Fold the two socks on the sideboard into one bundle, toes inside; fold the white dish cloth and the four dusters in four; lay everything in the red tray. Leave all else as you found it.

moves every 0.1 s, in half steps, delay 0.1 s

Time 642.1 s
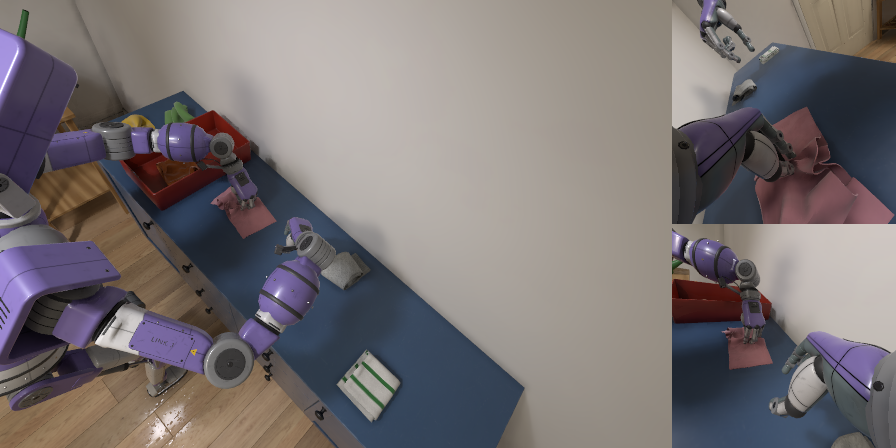C557 R504713370469595508500492600026t515518624i515575625m506543574r490540566e481684283 L465743418501600499429501570000t514466625i526452625m506449625r490458557e378689427

L500476500
L499476502i494512494m498514492
L500472500t504466485i495514493
L500466500i497515493e499478510
L500460500
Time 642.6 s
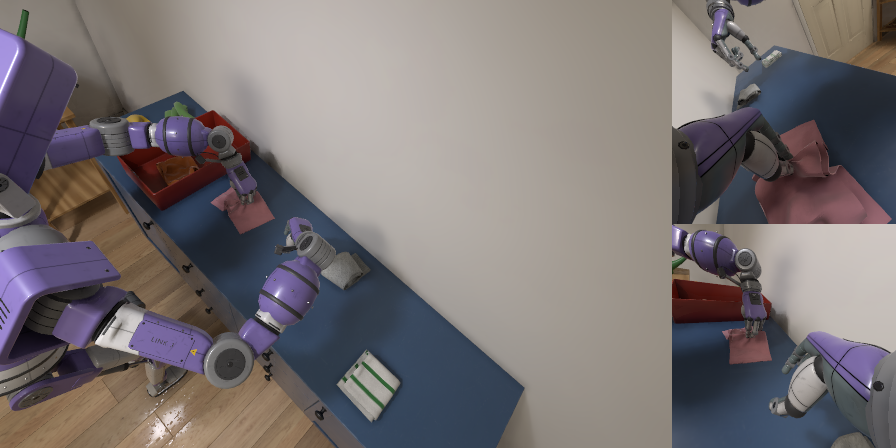C557 R504713370469595508500492600026t515518624i515575625m506543574r490540566e481684283 L465736419501600499429501570000t513465625i520450625m506450625r490457556e377687429

L500454500
L500454500
L500454500
L498454499
L500454500
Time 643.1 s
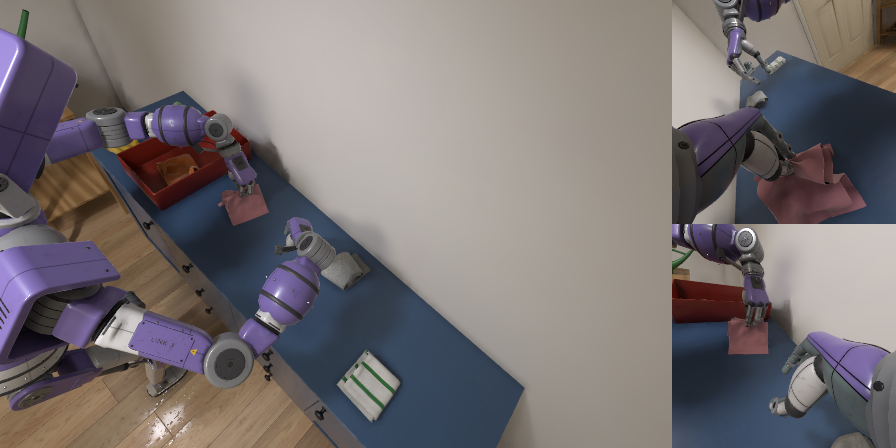C557 R504713370469595508500492600026t515518624i515575625m506543574r490540566e481684283 L465723418501600499429501570000t514465625i525452625m506450625r490457556e377680431

L500454500
L500454500
L500458500
L500474500
hold
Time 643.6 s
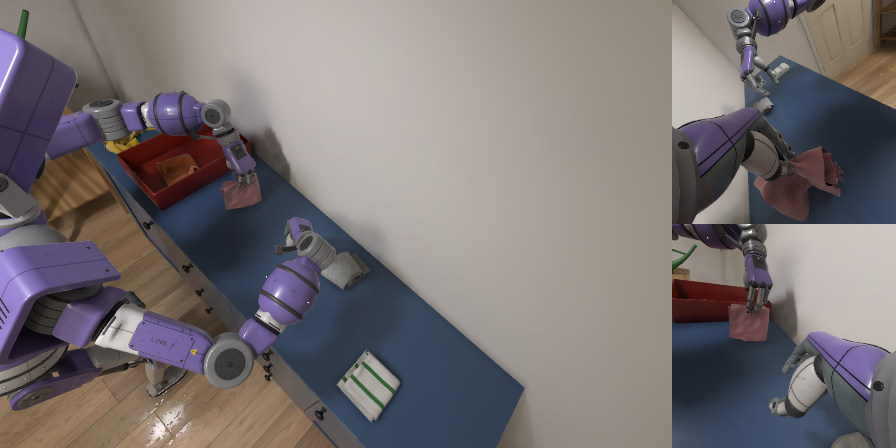C557 R504713370469595508500492600026t515518624i515575625m506543574r490540566e481684283 L465712419501600499429501570000t514465625i525452625m506450625r490457556e378675432

L500500500
hold
hold
hold
hold
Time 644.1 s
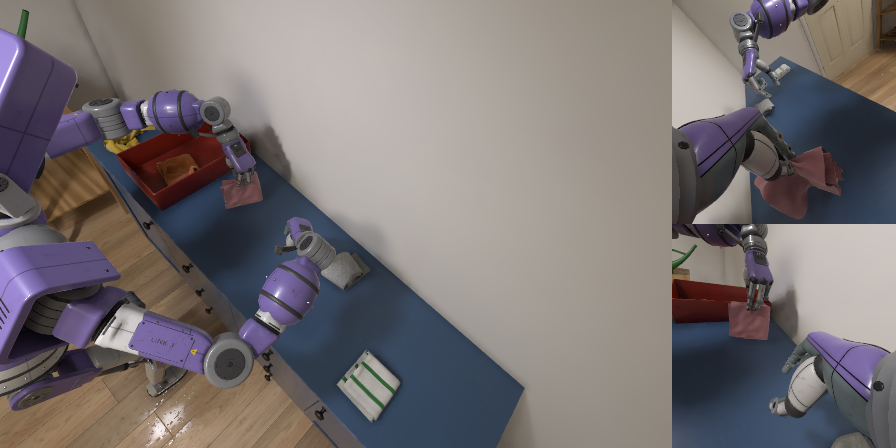C557 R504713370469595508500492600026t515518624i515575625m506543574r490540566e481684283 L465711419501600499429501570000t514465625i525452625m506450625r490457556e378675432

hold
hold
hold
hold
hold
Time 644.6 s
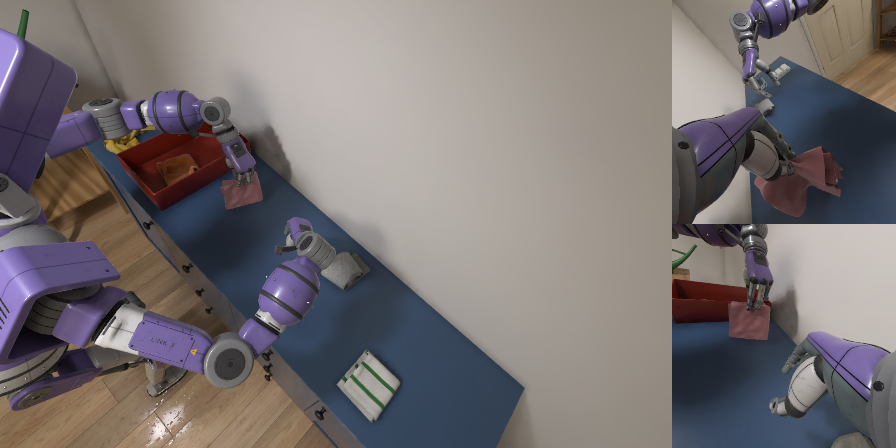C557 R504713370469595508500492600026t515518624i515575625m506543574r490540566e481684283 L465711419501600499429501570000t514465625i525452625m506450625r490457556e378675432

hold
hold
hold
hold
hold
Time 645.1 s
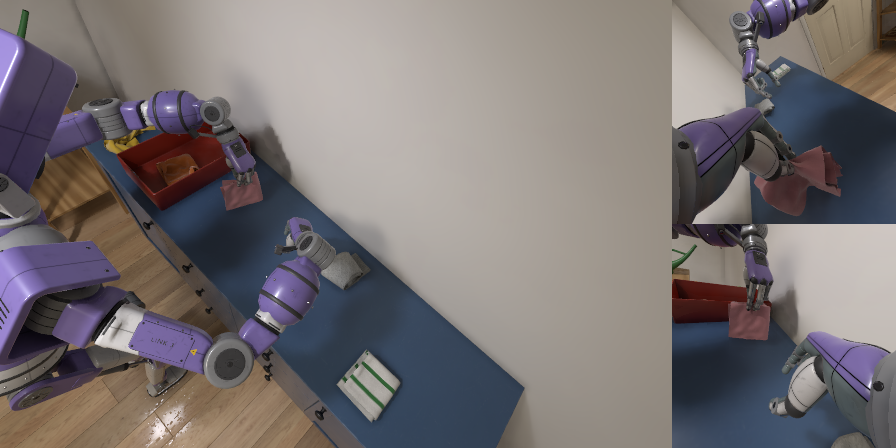C557 R504713370469595508500492600026t515518624i515575625m506543574r490540566e481684283 L465711419501600499429501570000t514465625i525452625m506450625r490457556e378675432

hold
L498486506498494499500
L494470510497486497500e481484516
L491464513498484496500
L491464513498484496500
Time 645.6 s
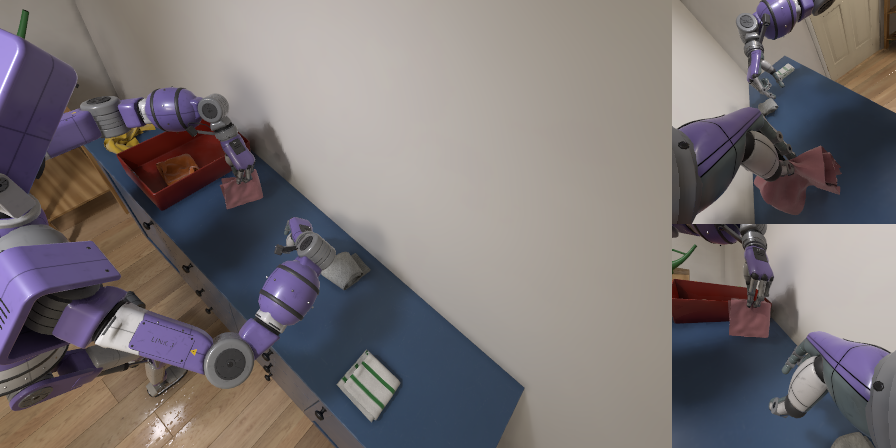C557 R505714370469595508500492600026t515518624i515575625m506543574r490540566e481684283 L464707420502600498424503565000t514465625i525452625m506450625r490457556e374672435

L494466513497484497500
L495466512497484497500
L494466513497484497500
L491466513497484497500
L486476522498480496500
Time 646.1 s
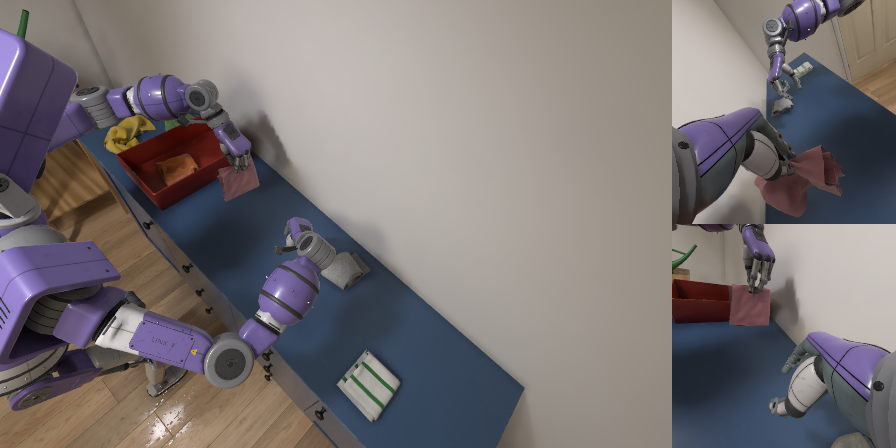C557 R504713370469595508500491600026t515518624i515575625m506543574r490540566e481684283 L463697423506600496416507553000t514465625i525452625m506450625r490457556e370669438

L484482531498476496500
L483486535497474495500
L483486535498474493500
L481488537500474494500
L483488535498474496500
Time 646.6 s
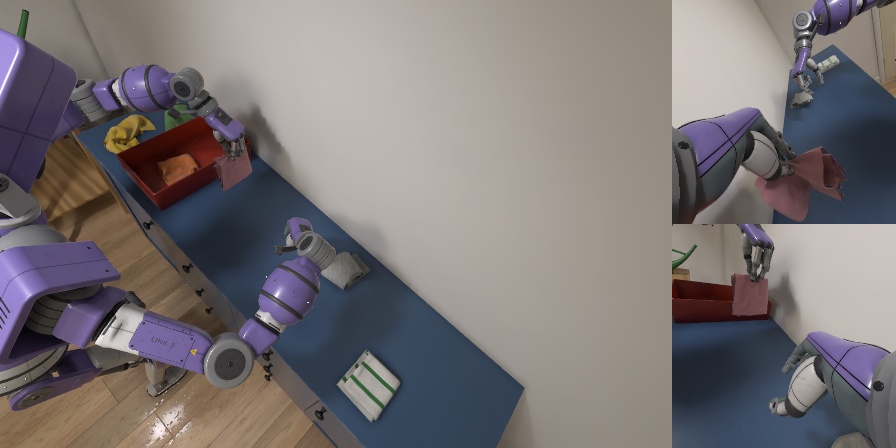C557 R504713370469595508500491600026t515518624i515575625m506543574r490540566e481684283 L459693431511599497407511535000t514465625i525452625m506450625r490457556e361669441

L483486535497474495500e465490510
L483486535498476493500
L483486535500474494500
L483490535498474496500
L482492540500474494500
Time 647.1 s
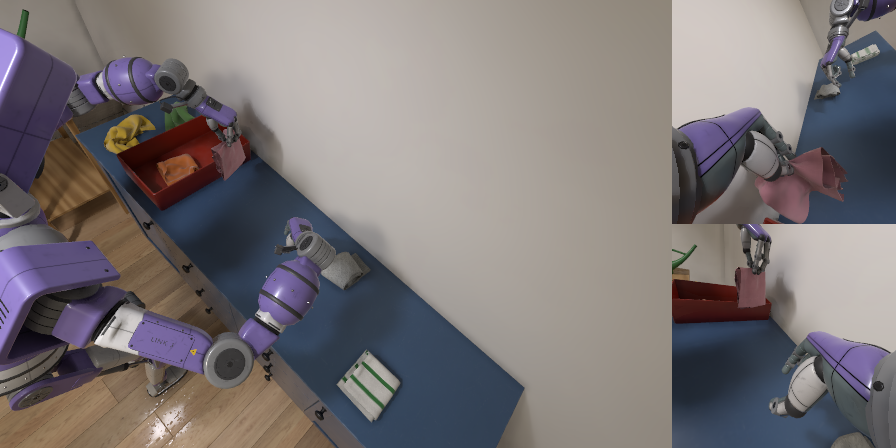C557 R504713370469595508500491600026t515518624i515575625m506543574r490540566e481684283 L454689441517599498402517511000t514465625i525452625m506450625r490457556e352667443

L480498541501474493500
L479500545502472494500
L480500544502472494500
L482500542501472493500
L479500543501472493500
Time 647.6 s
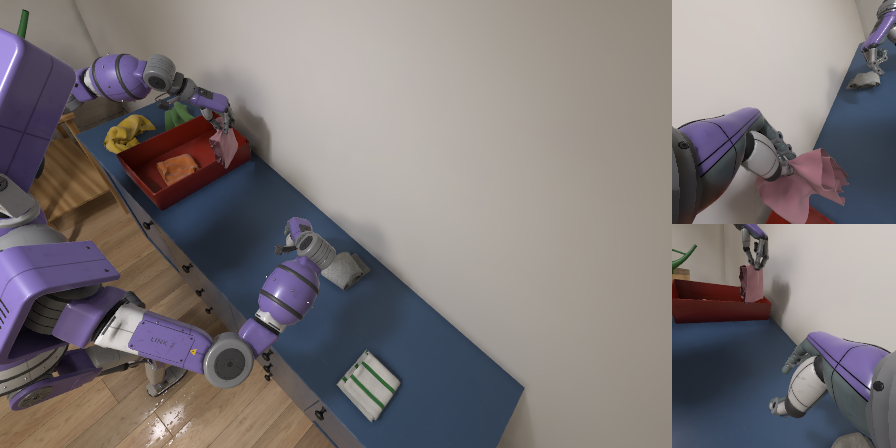C557 R504713370469595508500491600026t515518624i515575625m506543574r490540566e481684283 L449688452522597504404522486000t513465625i525452625m506450625r490457556e344668444

L479500543502474494500
L480500544502474494500
L479500545501472493500e480496501
L480502544501472493500
L482504540501474496500
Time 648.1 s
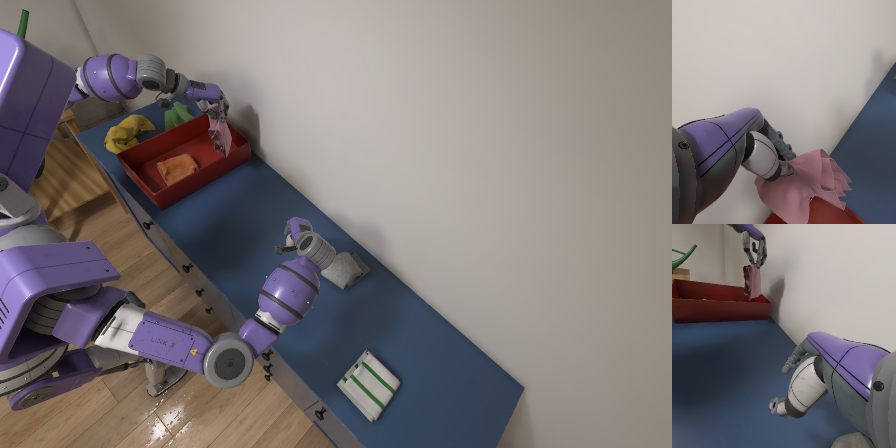C557 R505713370469595508500492600026t515518624i515575625m506543574r490540566e481684283 L444688465526596511412528462000t513465625i525452625m506449625r490457556e337668444

L485508535503478497500
L488510532503480497500
L488510532503480497500
L485508535504478495500
L485508535504478495500
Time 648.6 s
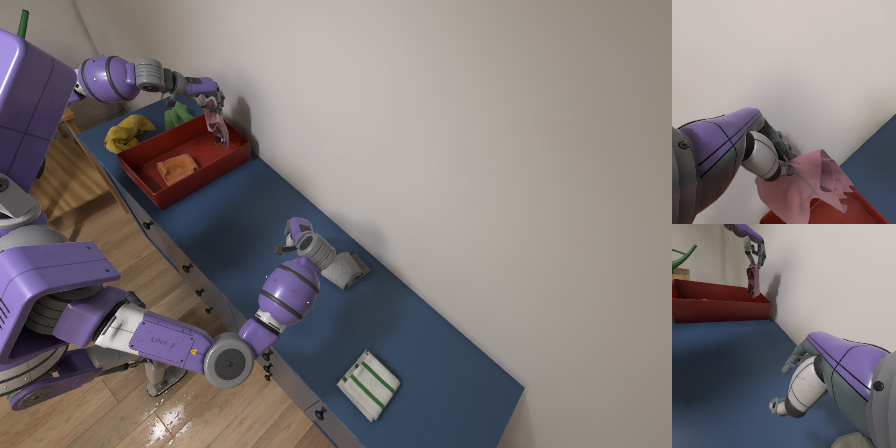C557 R504713370469595508500492600026t515518624i515575625m506543574r490540566e481684283 L440690475527595518423532445000t513465625i525452625m506449625r490457556e335670444

L487510534503478497500
L488512532503480497500
L494516522503488497500
L499522510503494500500t506467486
L500526506
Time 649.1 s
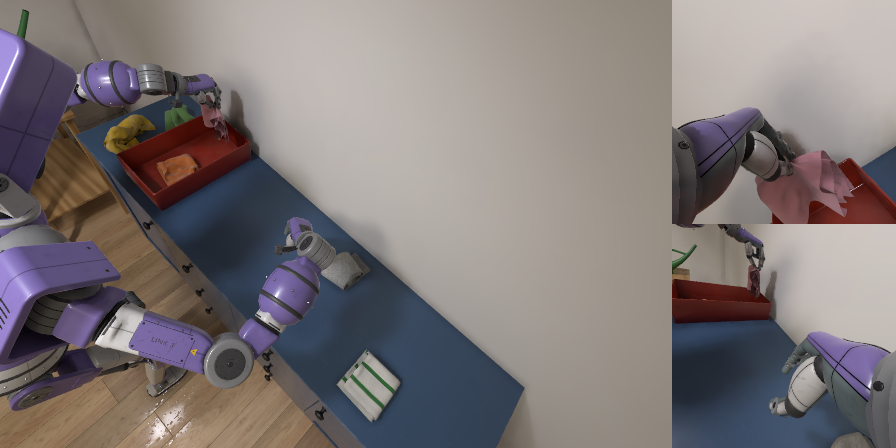C557 R505713370469595508500492600026t515518624i515575625m506543574r490540566e481684283 L436693483526593525435536433000t512465625i525452625m506449625r490457556e334672444

L500526506501498498500
L502526507501498498500
L502524507
L503526505500498500500e501504498
L502526504501496498500
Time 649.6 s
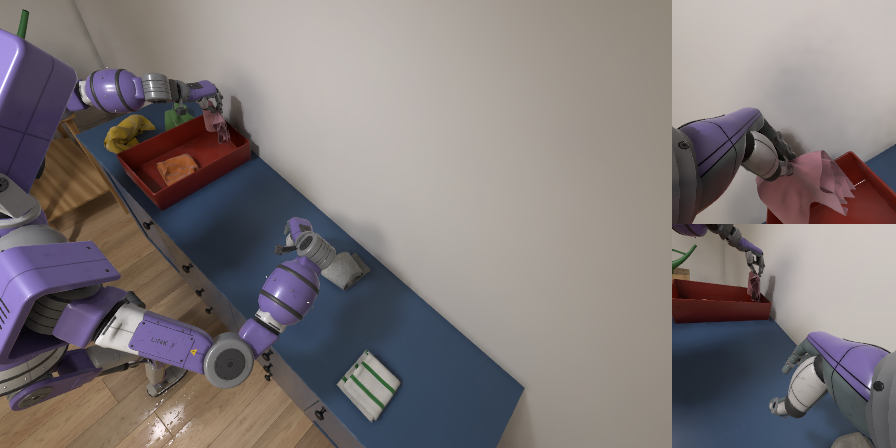C557 R504713370469595508500492600026t515518624i515575625m506543574r490540566e481684283 L437701485526593527436537432000t512465625i525452625m506449625r490457556e335676443

L503524503
L502526501
L502524501
L502522501
L502524501
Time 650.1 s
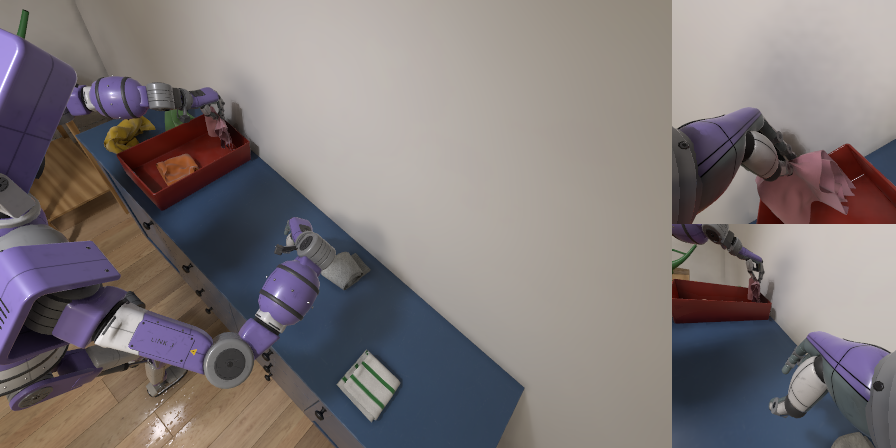C557 R504713370469595508500492600026t515518624i515575625m506543574r490540566e481684283 L437707486526593528438538432000t512465625i525452625m506449625r490457556e335678442

L500524503
L500524503
L500522500
L500514500
L500504500
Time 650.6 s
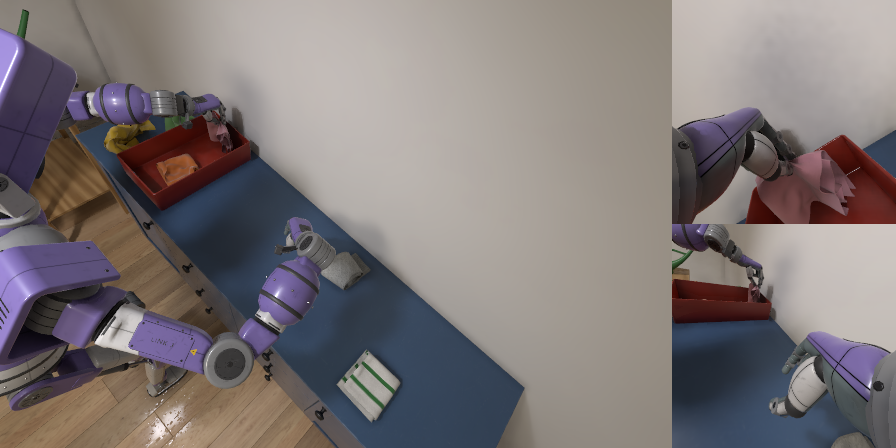C557 R504713370469595508500492600026t515518624i515575625m506543574r490540566e481684283 L437713486526593528438538432000t512465625i525452625m506449625r490457556e335681441

hold
hold
hold
hold
hold
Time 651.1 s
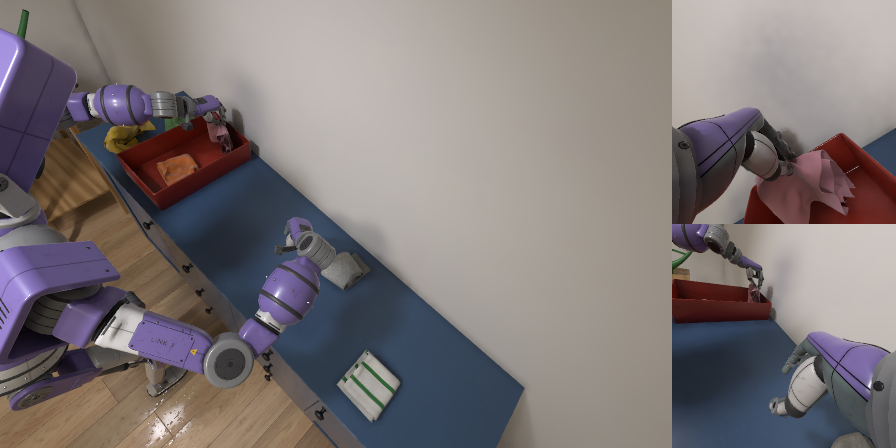C557 R504713370469595508500492600026t515518624i515575625m506543574r490540566e481684283 L437714486526593528438538432000t512465625i525452625m506449625r490457556e335681441

hold
L502506501
L503512500
L504514498
L501514498
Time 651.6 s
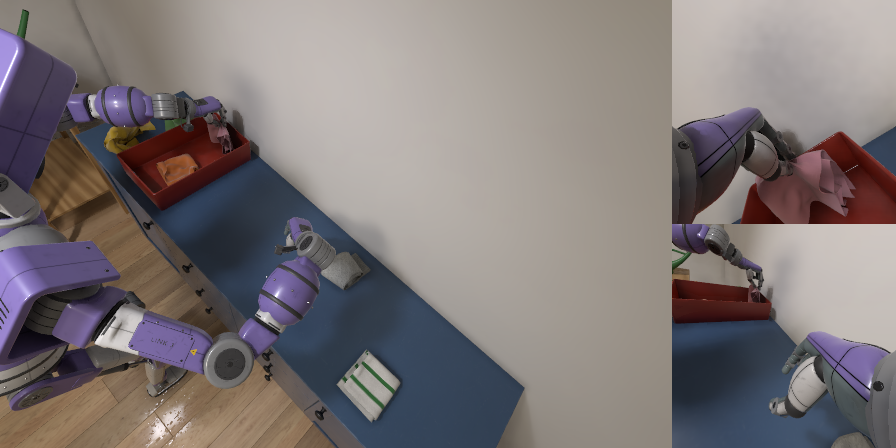C557 R504713370469595508500492600026t515518624i515575625m506543574r490540566e481684283 L438716486526593528438538432000t512465625i525452625m506449625r490457556e336682441

L497514495
L492514491
L489514488
L486516488
L486516488499500502500
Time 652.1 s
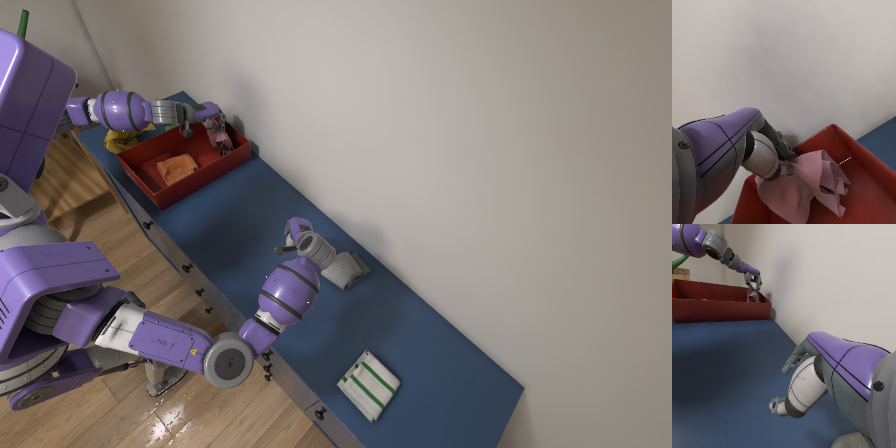C557 R504713370469595508500492600026t515518624i515575625m506543574r490540566e481684283 L436720484526593528438538432000t512465625i525452625m506449625r490457556e334684440

L486516485
L486516483
L485514484499500502500e482498500
L482514484
L483514486497500500500
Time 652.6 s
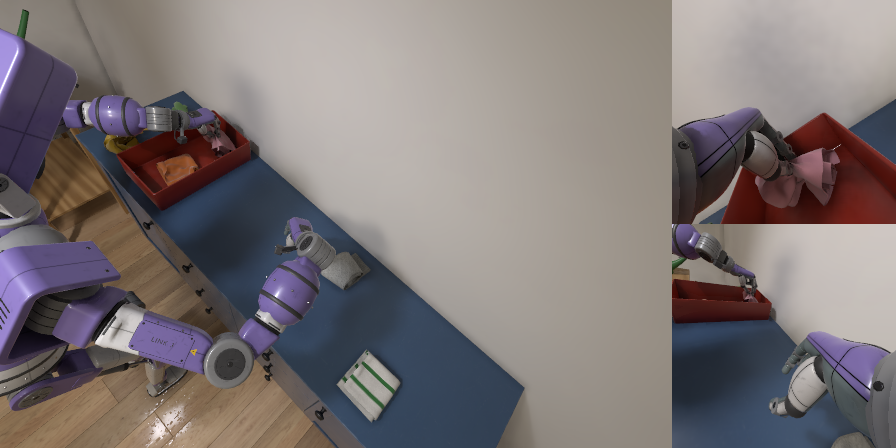C557 R504714370469595508500492600026t515518624i515575625m506543574r490540566e481684283 L432724480525593527437537431000t512465625i525452625m506449625r490457556e329685440

L486514485497500500500
L489514488499500502500
L491514489499500502500
L491514489497500503500
L491514489
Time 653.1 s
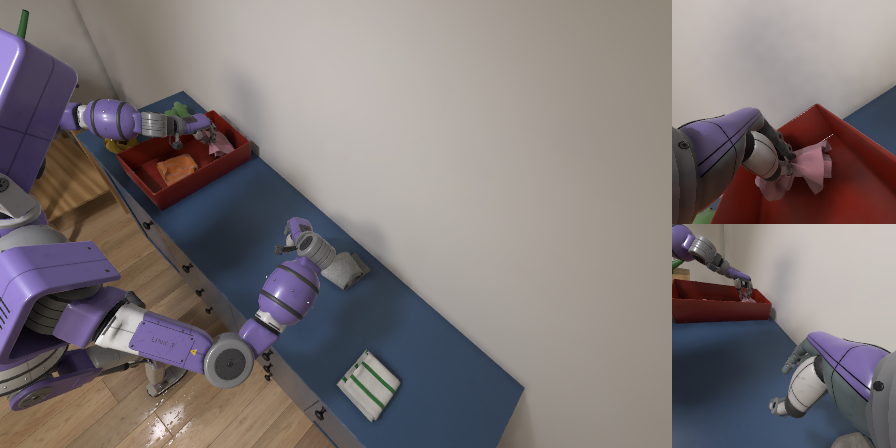C557 R504713370469595508500492600026t515518624i515575625m506543574r490540566e481684283 L428728476524594525437534431000t512465625i525452625m506449625r490457556e326686439

L489514488499500502500
L488514490499500502500
L489514491
L491518492497500503500
L492520491
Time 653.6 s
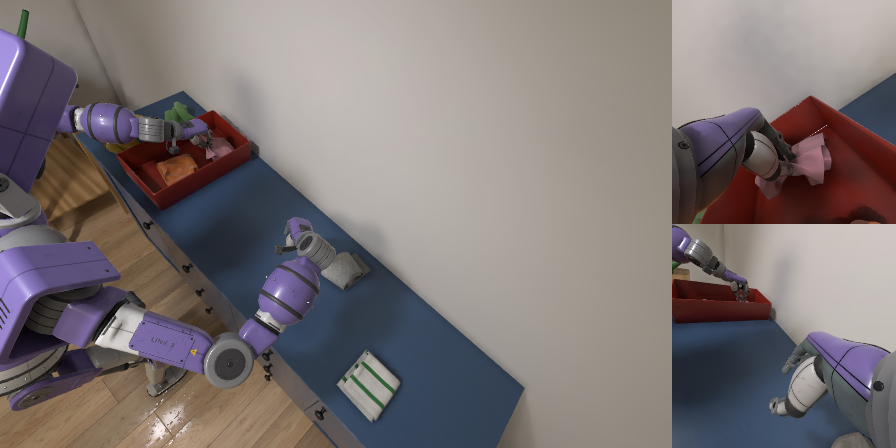C557 R504713370469595508500492600026t515518624i515575625m506543574r490540566e481684283 L426732474523594524436533430000t512465625i525452625m506449625r490457556e324687438

L494520492496500502500
L492520493
L492520493499500502500
L494518492497500503500
L495516493
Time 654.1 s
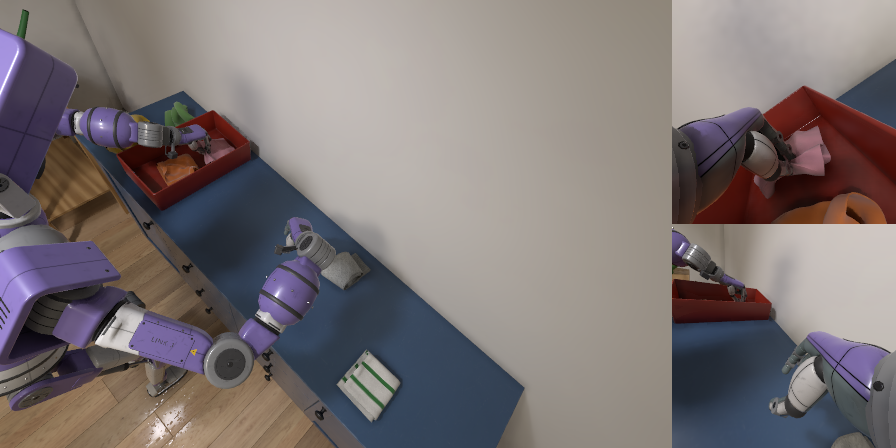C557 R504713370469595508500492600026t515518624i515575625m506543574r490540566e481684283 L424737472521595522436530430000t512465625i525452625m506449625r490457556e323689437

L497514497497500503500
L498512499
L497510497499500502500
L497510497497500503500
L497510497
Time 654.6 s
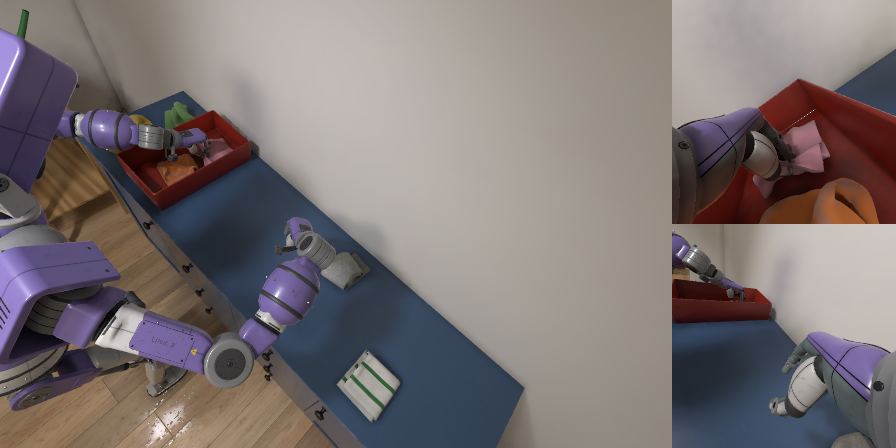C557 R504713370469595508500492600026t515518624i515575625m506543574r490540566e481684283 L423740471519596520435527429000t512465625i525452625m506449625r490457556e323690437

hold
hold
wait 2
Lt505470487i496511495m499511493
L498498499499500502500t504486494i499498499m500500497r500501504
Lt502504499i500485501m500486500r500501505
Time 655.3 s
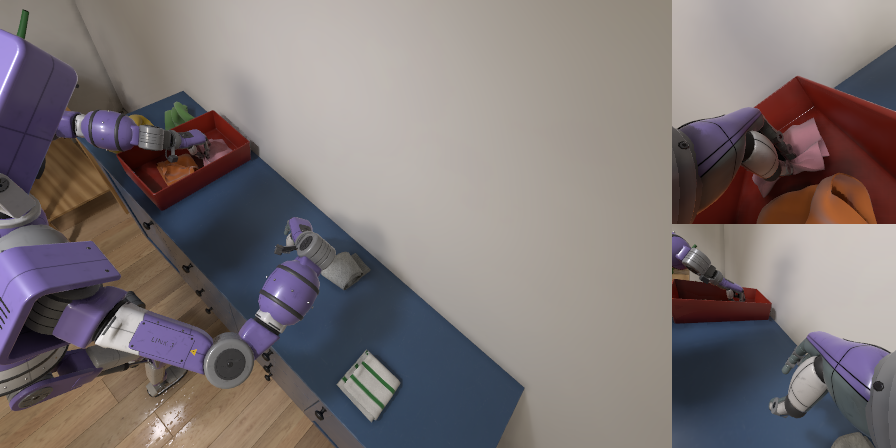C557 R504713370469595508500492600026t515518624i515575625m506543574r490540566e481684283 L422741470517597519435526429000t513465625i527452625m508448625r490457557e323690437

L497498497497500500500t502511500i498480501m499483500r500503507
L497498497497500500500t501514500i498482500m499484500r500502507
L498496499499500502500t500510500m499492500r500501505
L500498497499500502500t500503500i499496500m499498500e502490504
L500498497499500502500
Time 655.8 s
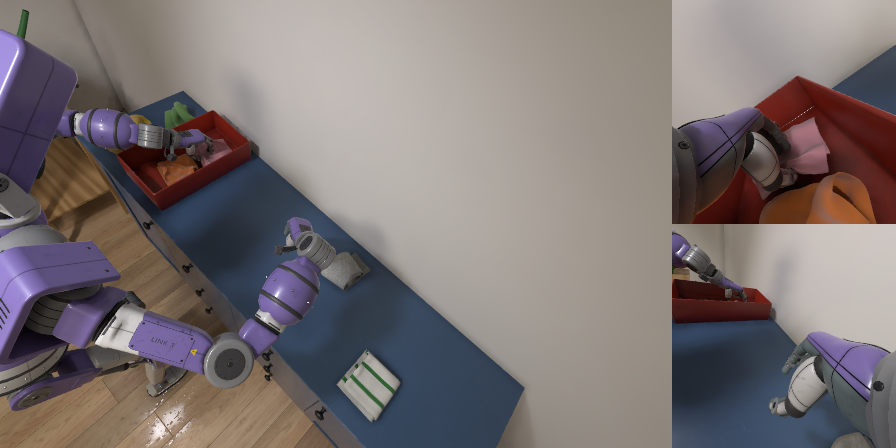C557 R504713370469595508500492600026t515518624i515575625m506543574r490540566e481684283 L422741469517597517434524428032t515476624i524430625m506430625r490460566e323689437

L498496499499500502500i500501500
L497498497
L497498497499500502500
L497498497497500503500
hold
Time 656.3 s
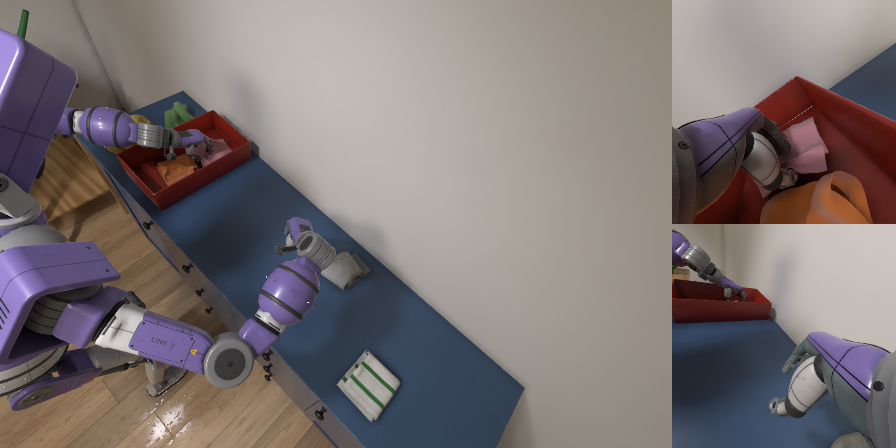C557 R504713370469595508500492600026t515518624i515575625m506543574r490540566e481684283 L421740469515598516434522428031t515476624i524431625m506430625r490460566e323688438

L498498499
hold
hold
hold
L497498497499500502500
L492496493
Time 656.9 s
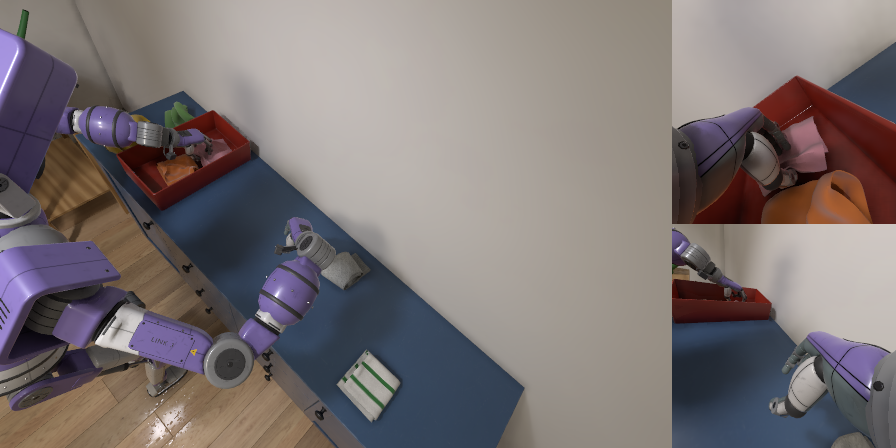C557 R504713370469595508500492600026t515518624i515575625m506543574r490540566e481684283 L421740468515598515434521428031t515476624i524431625m506430625r490460566e323687438

L491494492499500502500
L491494492
L494494492497500503500
L494496492
L492496493
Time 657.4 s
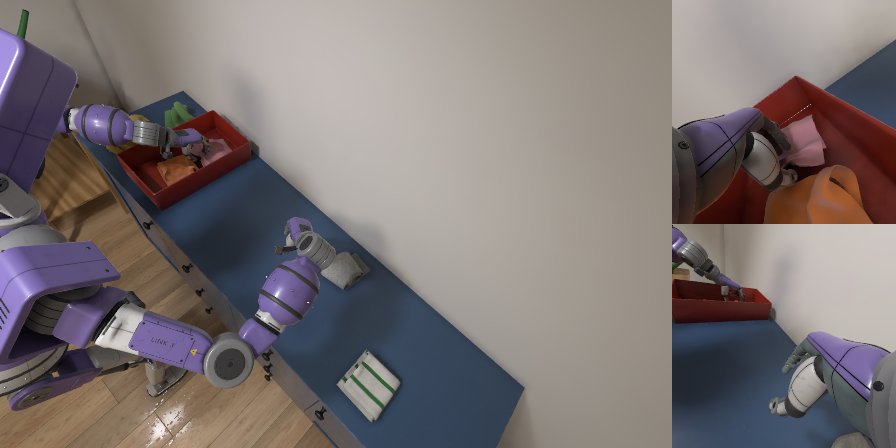C557 R504713370469595508500492600026t515518624i515575625m506543574r490540566e481684283 L419738466513598514433519428031t515476624i524431625m506430625r490460566e321686438

L491494492497500500500
L492488493496500502500
L493482496497500503500
L494480498497500503500
L494480498
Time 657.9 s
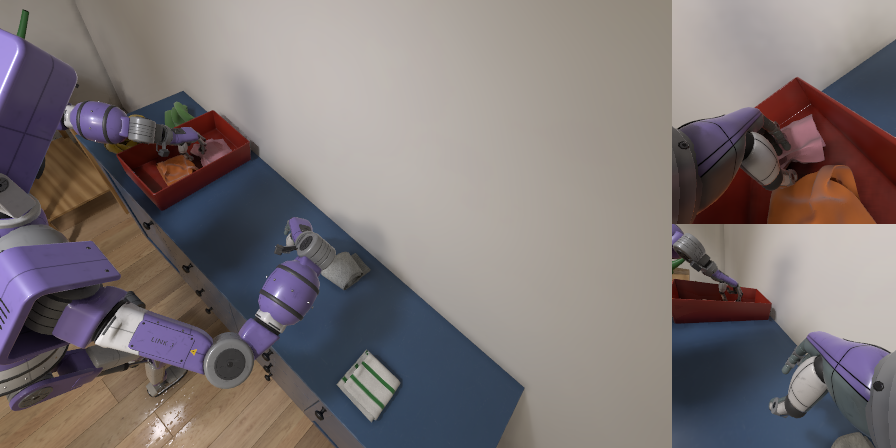C557 R504713370469595508500492600026t515518624i515575625m506543574r490540566e481684283 L416735465511599512433516427031t515476624i524431625m506430625r490460566e319684438

L494478498497500503500
L496478499497500503500
L496478499497500503500
L494480498497500503500
L493472499
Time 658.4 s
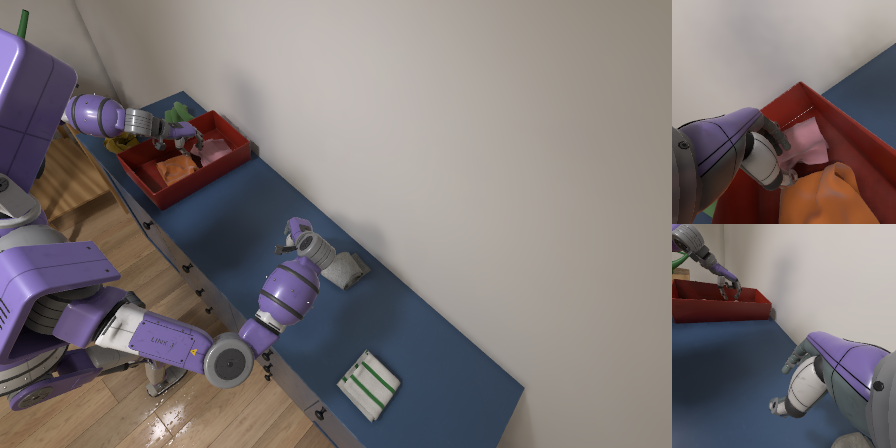C557 R504713370469595508500492600026t515518624i515575625m506543574r490540566e481684283 L415729464509599509433513427031t515476624i524431625m506430625r490460566e318681439

L492464503496500502500
L492462506
L492462509497500503500
L492462506497500503500
L492460506497500503500
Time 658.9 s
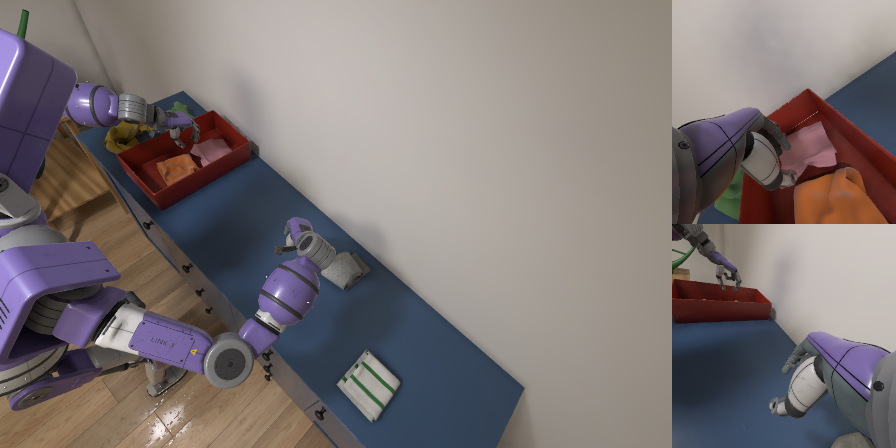C557 R504713370469595508500492600026t515518624i515575625m506543574r490540566e481684283 L413720465507600507433510427031t515476624i524431625m506430625r490460566e317677439

L492460506497500503500e499476504
L492462506497500503500
L492464506497500503500
L492464506497500503500
L495478503
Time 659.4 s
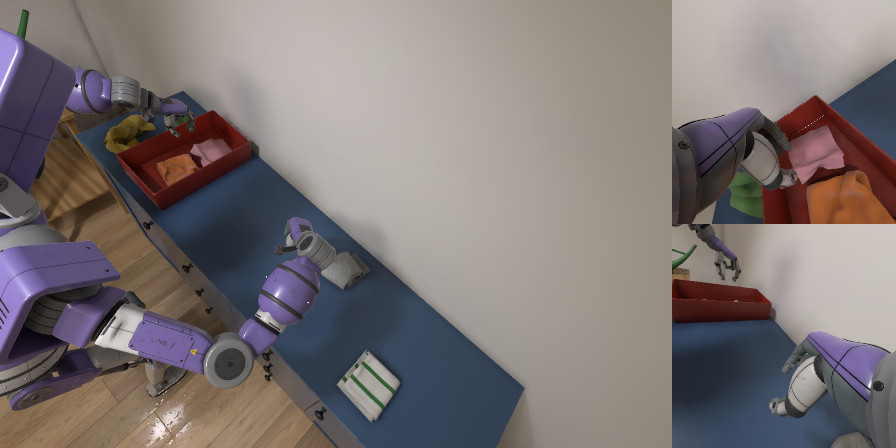C557 R504713370469595508500492600026t515518624i515575625m506543574r490540566e481684283 L410709467504600504432506427031t515476624i524431625m506430625r490460566e316672440

hold
L500498500
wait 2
Lt500504501i500495502m500504498
Lt500515502i498483503m499516487
Lt500527500i495472500m499525469
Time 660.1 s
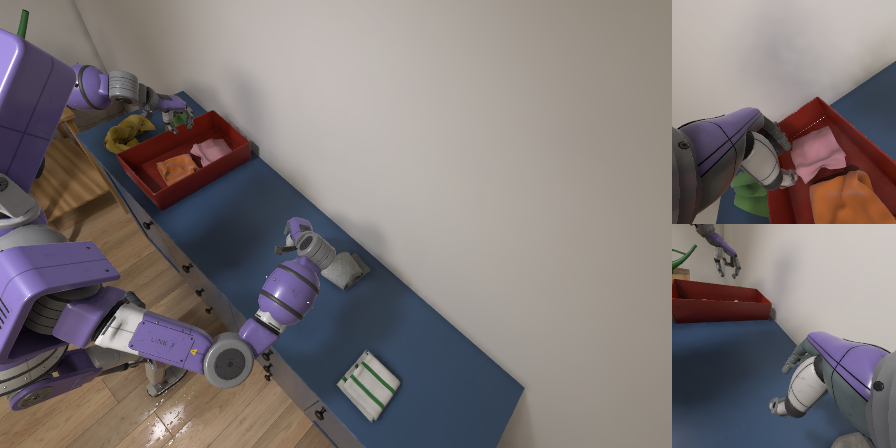C557 R504713370469595508500492600026t515518624i515575625m506543574r490540566e481684283 L410707467504600504432505427031t515477625i524429626m506431625r490460566e316671441

Lt500529498i494472497m500521460
Lt500523497i494481496m501509469
Li496491497m501501481
Lm501500491
hold
